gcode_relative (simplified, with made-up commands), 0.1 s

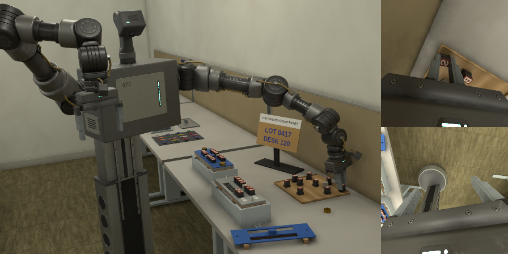R 421 -319 429, 0 0 -100, 0 -100 0, 110. L 610 602 34, 13 11 -99, -5 -99 -12, 19. Base. Camera 1559 -852 750, -77 58 -26, 61 79 -6

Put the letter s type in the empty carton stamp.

T2 G91 G1 X0.0 Y0.0 Z0.0 A0.0 B0.0 C0.0 S12.2
